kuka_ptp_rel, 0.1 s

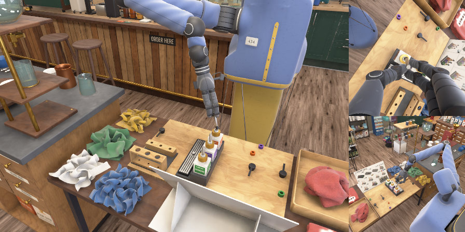R joints 114 46 -112 130 -56 5 145, 627 -93 223, 13 34 -93, 85 45 28, 0, tips 0 -10 176, 15 15 178, -15 4 175. Torso joints 644. Base. Camera 1486 166 803, -74 -38 -56, -45 89 -1

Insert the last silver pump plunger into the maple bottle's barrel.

PTP_REL {A1 -0.07, A2 0.04, A3 -0.03, A4 0.00, A5 0.02, A6 -0.07, A7 -0.07}
